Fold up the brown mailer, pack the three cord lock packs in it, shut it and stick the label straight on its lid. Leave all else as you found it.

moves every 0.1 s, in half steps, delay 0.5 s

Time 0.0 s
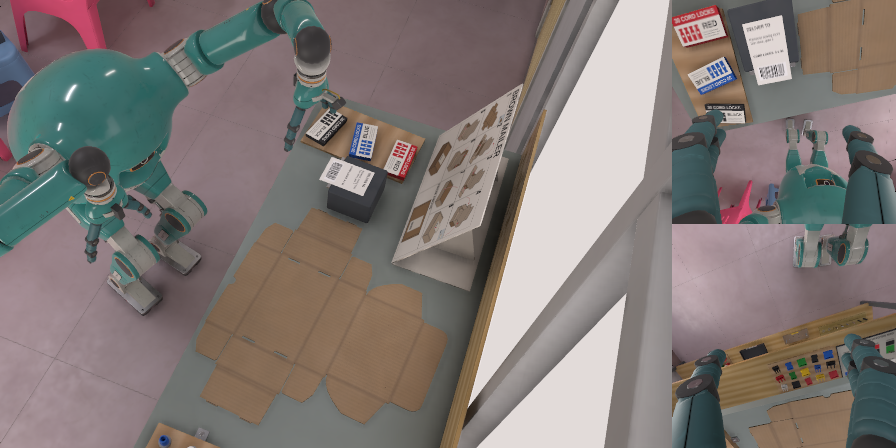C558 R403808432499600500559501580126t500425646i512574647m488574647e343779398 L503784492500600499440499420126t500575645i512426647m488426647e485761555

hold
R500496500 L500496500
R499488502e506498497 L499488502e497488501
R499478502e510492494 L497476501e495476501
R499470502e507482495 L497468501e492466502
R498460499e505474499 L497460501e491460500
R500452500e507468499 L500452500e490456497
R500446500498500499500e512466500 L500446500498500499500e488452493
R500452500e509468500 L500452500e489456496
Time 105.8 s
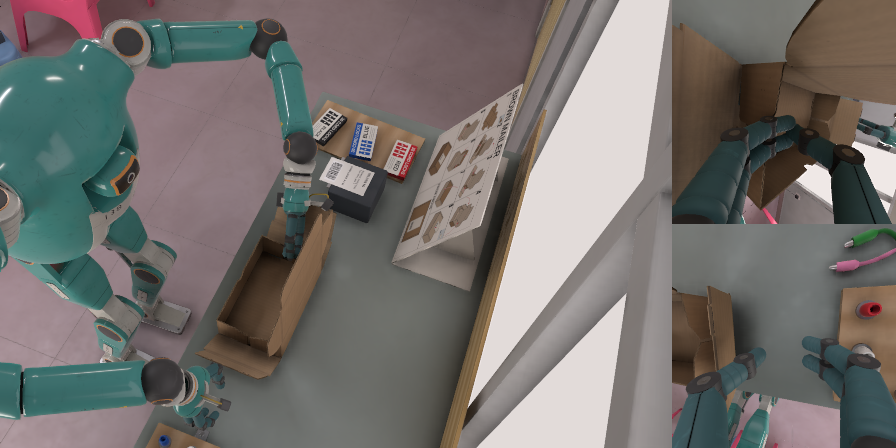C558 R460821348525595518471525408039t500471645i512528646m488528647e374746329 L496822431495564423488423437000t500511643i512504642m488503642e477774546

R524502551556486479500
R525486553548486481500e515542502
R527478557531488486500
R528478560511492488500
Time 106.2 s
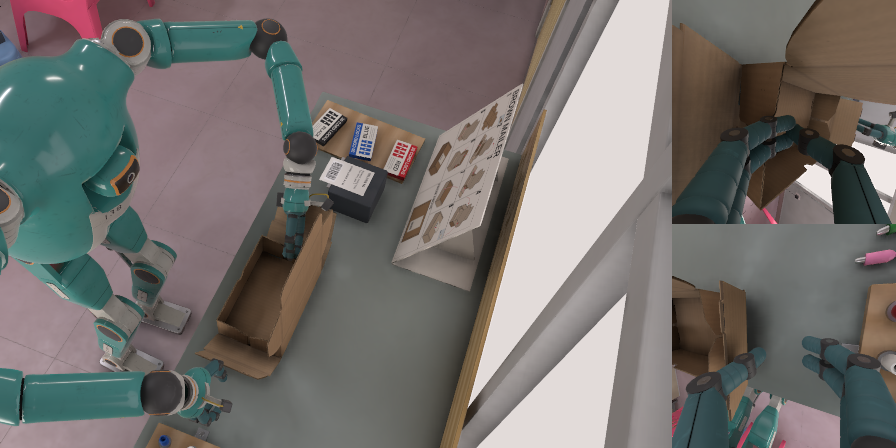C558 R462824355529587541480547414039t500471645i512528646m488528647e374751328 L496822431495564423488423437000t500511643i512504642m488503642e477774546

R528482564492496486500t500499500
R528486560476500486500
R525494549461506487500
R524502539454512488500
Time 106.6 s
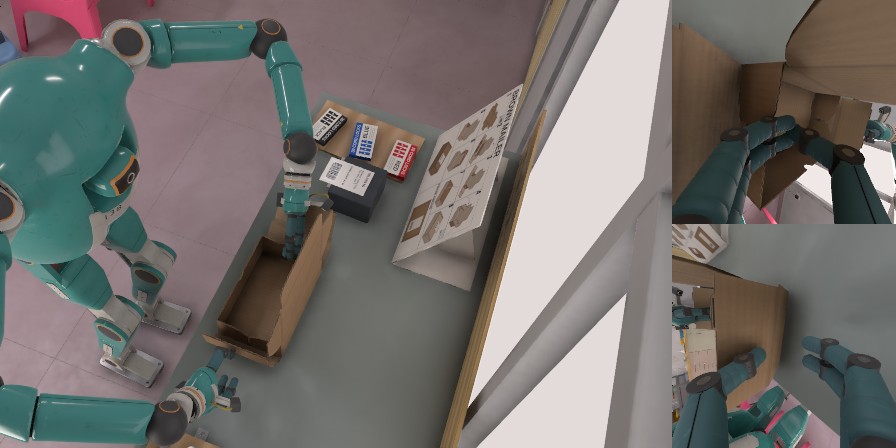C558 R467821367533564569495575434039t500472645i512528646m488528647e377760329 L496822431495564423488423437000t500511643i512504642m488503642e477774546

R519506527459516488500e525438512
R515510518465516489500e526440515
R514514512468518491500t500498501e529462514
R515516511468518491500e532484513
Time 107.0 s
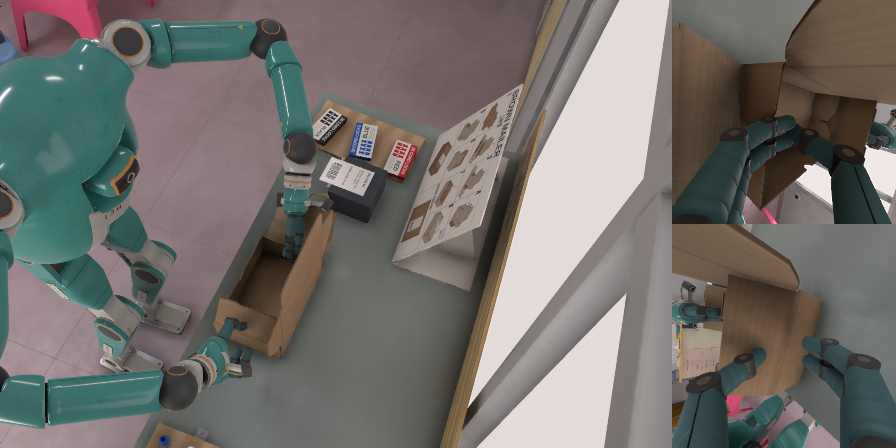C558 R472818379540570559503563423039t500471645i512528646m488528647e380756329 L496822431495564423488423437000t500511643i512504641m488503642e477774546

R514528508468520491500e534518508 L498530503m500489504
R519524504469524489500e534544505
R519532504469526489500e535586504
R521528503472526489500e527622506 Lt500499500i500487505
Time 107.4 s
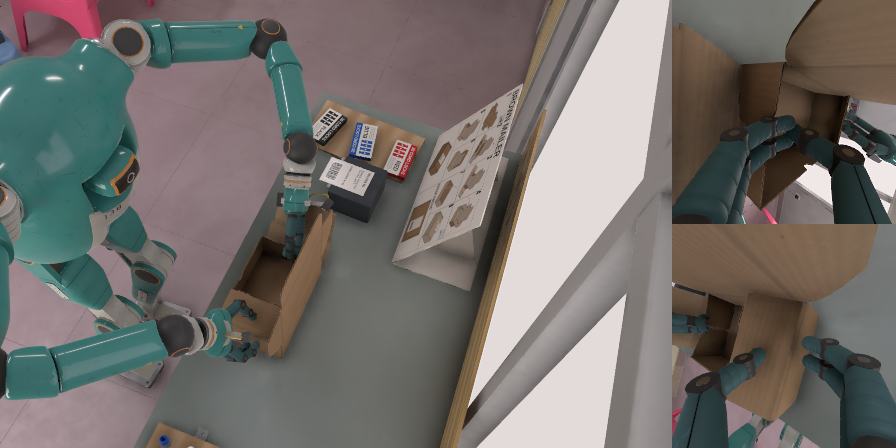C558 R476819384552579533497540408040t500471645i512528646m488528647e385744332 L496822431495564423487423437000t500511643i512503642m488503642e477774546

R517536498474526490500t500501500e523644516 L499528502
R516538496475526491500e524640527 Lm500488504
R519538495477528492500t500502499e526624540
R519538495476528493500e528608548
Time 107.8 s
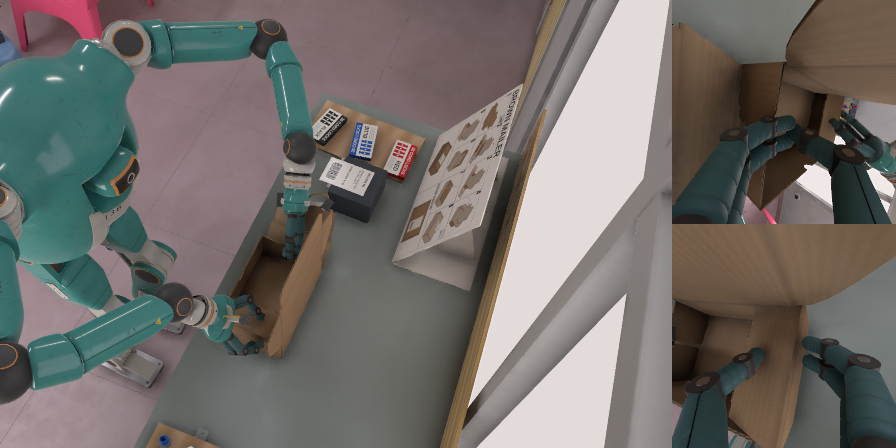C558 R479824386561579506485519403041t500469646i512528646m488528647e392753333 L496822431495564423488423437000t500511643i512504641m488503642e477774546

R514534496480526495500m500499500e525588549
R506526497488518498500t500502500e514554531
Rt500503500i500497500m500497500
R503510495t500506499i500494499m500494499
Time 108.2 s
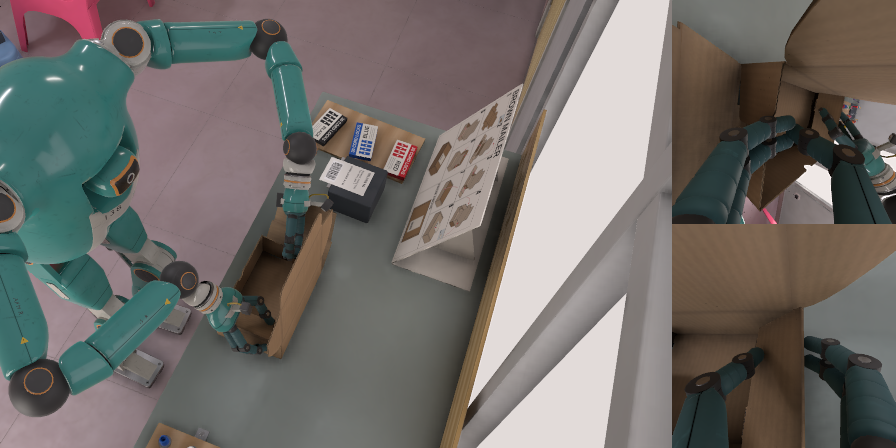C558 R482830386566573482469504405042t500470646i512529646m488529647e397781338 L496822431495564423488423437000t500511643i512503641m488504642e477774546

Rt500510498i500492499m500491498
Rt500506499i500495499m500494499
Rt500503499i500497499m500497499
Rt500499500i500499500m500498500
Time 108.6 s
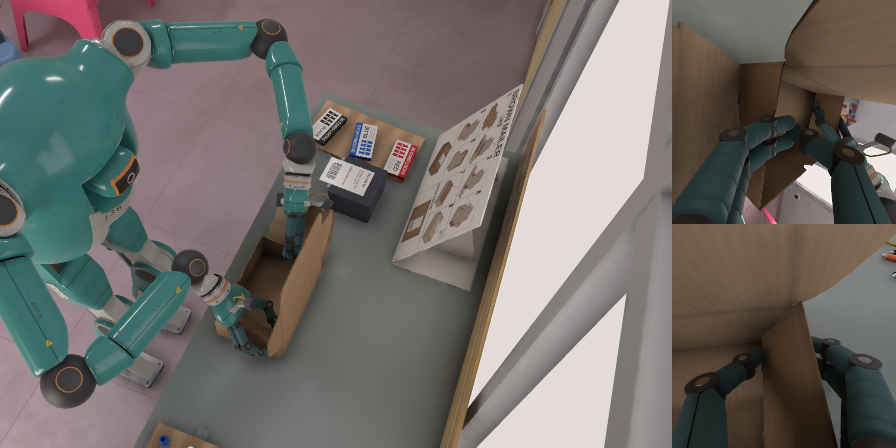C558 R484833385566568467458497409041t500471645i512529646m488529647e400792345 L496822431495564423488423437000t500511643i512503641m488503642e477774546

R501510498499498502500t500505498i500494498m500493498
R499510497498490503500t500516495i500486496m500485496e485506494
R497510494499488502500t500527489i500477492m500476492e477510492 Lm500487505
R498508492503494499500i500477492m500477492e474514492
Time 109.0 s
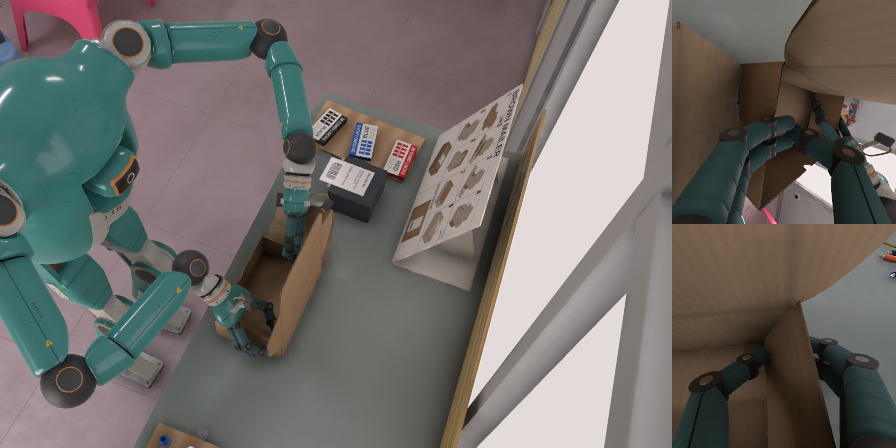C558 R484833385566568467457497410035t500475645i512526646m488527646e400792345 L496822431495564423488423437000t500511643i512503641m488503642e477774546

R498506492507498499500t500520491i500474491m500475491e475516495
R497504494510498499500
R496504491510500499500t500521490i500478492e473516494
R496504491511500497500i500480493m500480493e471520495
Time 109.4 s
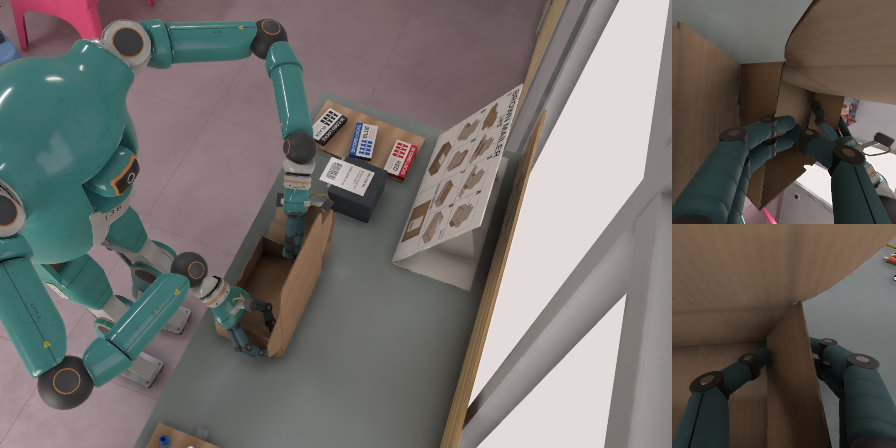C558 R483833384567568469462496408021t500484642i512522645m488522645e398792344 L496822431495564423488423437000t500511643i512503641m488503642e477774546

R497504489513500498500t500523489i500482493e469518494
R495504488511500497500e471516495
R495504488510502499500t500526488i500482493m500480492e474516497
R495506488510502499500e477516501
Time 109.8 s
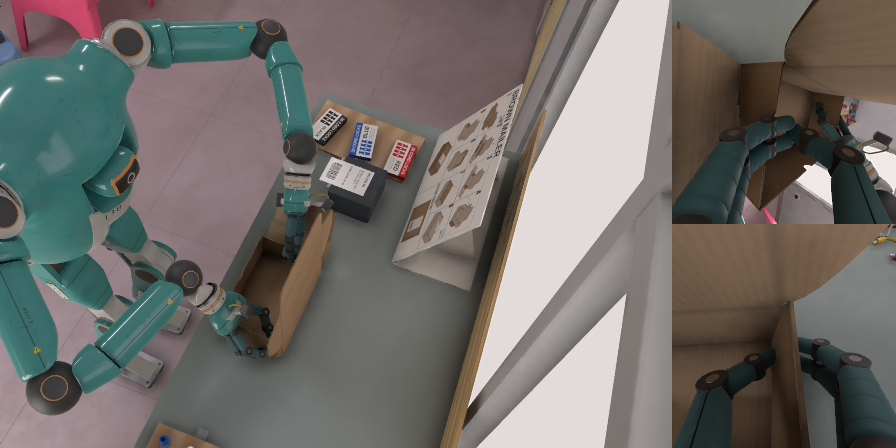C558 R483833383569568474463502407016t500484643i512516644m488517644e393795342 L496822431495564423488423437000t500511643i512503641m488503642e477774546

R498504487507502499500e479514500
Rt500527486i500484493
hold
hold
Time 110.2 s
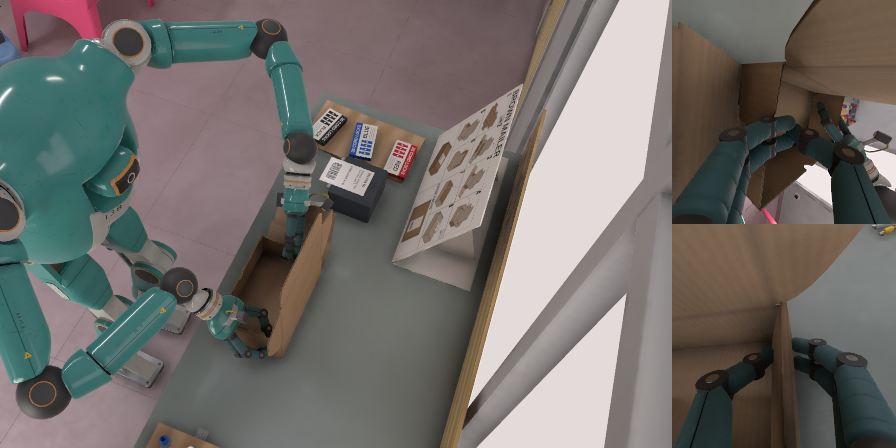C558 R482833382571567480464511407015t500482644i512514644m488515645e388799342 L496822431495564423488423437000t500511643i512503641m488503642e477774546

R500504496500502500500t500525488i500487495m500483494
R501504498499500502500t500519492i500491497m500488496e495516509
R502506497493500505500t500513495i500496499m500492498e500526516
R500508496487502506500t500508497i500499499m500495498e509530521
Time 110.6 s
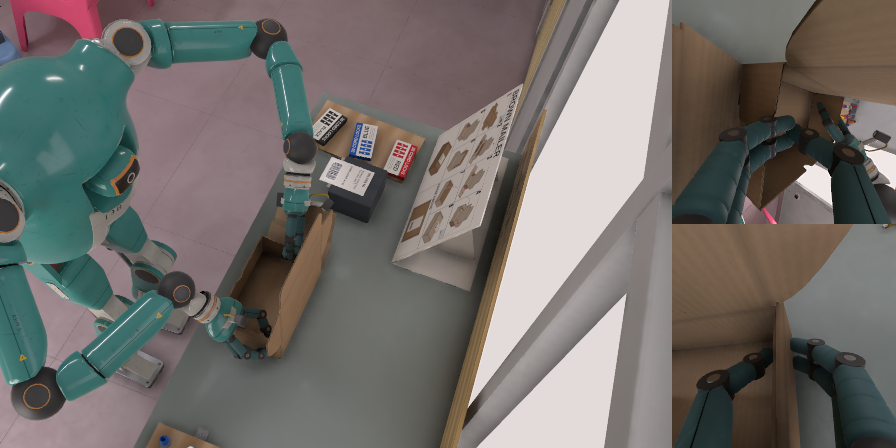C558 R482833382572567483465514407014t500482644i512513644m488515645e386800342 L496822431495564423488423437000t500511643i512503641m488503642e477774546

R499510493483504509500t500506498i500499500m500497499e511530525
R500512491482504511500t500504499i500501500m500499500e511526525
R499512490t500503499m500500501e506516517
R499512490495502504500t500502499i500501500m500501500
Rt500502500
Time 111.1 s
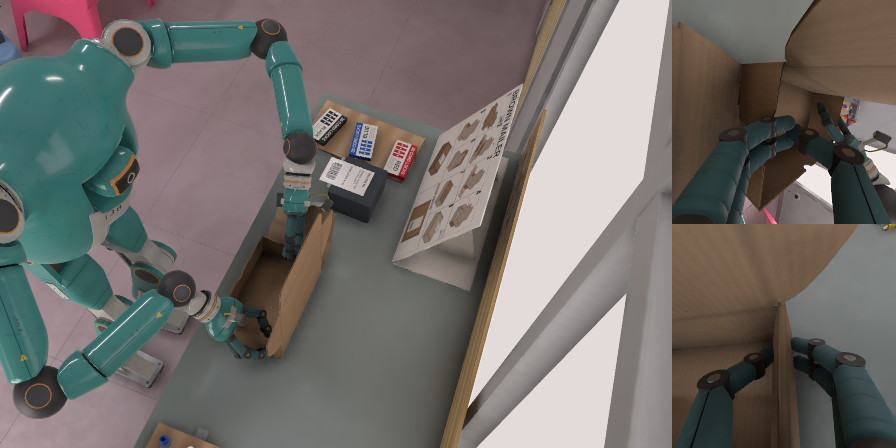C558 R482832382571567480465509407016t500482644i512514645m488516645e386805345 L496822431495564423488423437000t500511643i512503641m488503642e477774546

Rm500501500
Rt500502500i500501500
hold
Rt500507498i500498499m500497499
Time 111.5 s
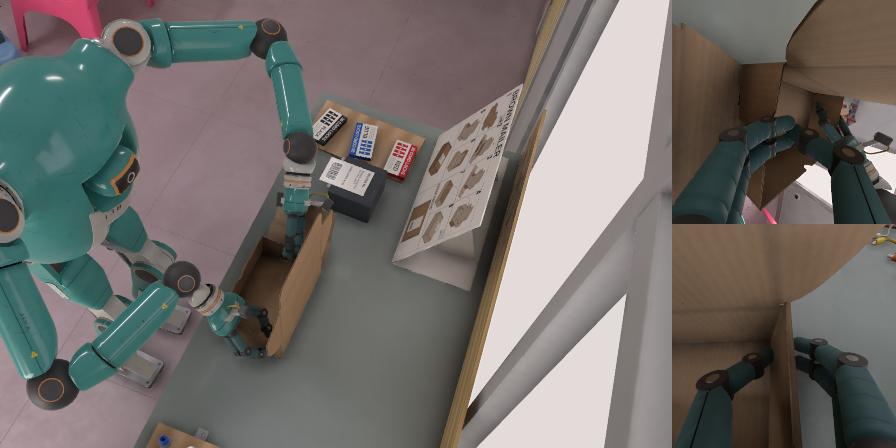C558 R482832382569568473464500407019t500481645i512516646m488516646e388808349 L496822431495564423488423437000t500511643i512503641m488503642e477774546

Rt500517494i500490497m500490497
Rt500528487i500482493m500482492
Rt500530485i500481492m500481492
Rt500529485i500481492m500481492 Li500488505
R503502499500500500500
hold
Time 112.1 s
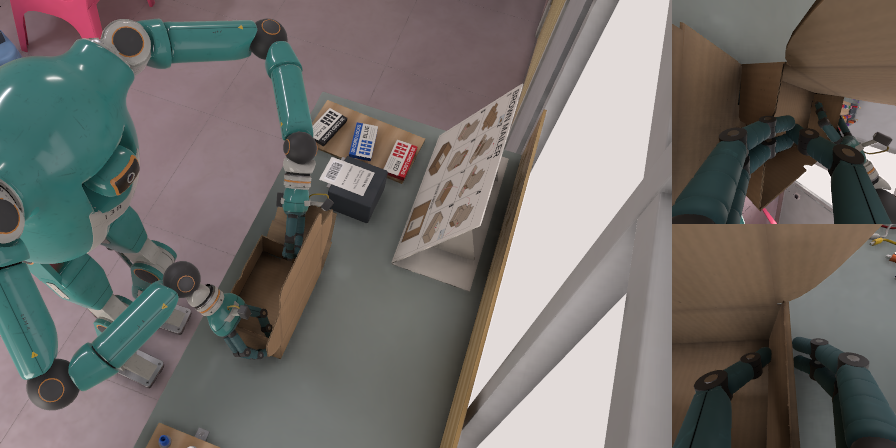C558 R482833382569568473464499407017t500480645i512515645m488515645e388808349 L496822431495564423488423437000t500511643i512503641m488503642e477774546

hold
hold
hold
R500506496501500503500t500525487i500483493m500483493
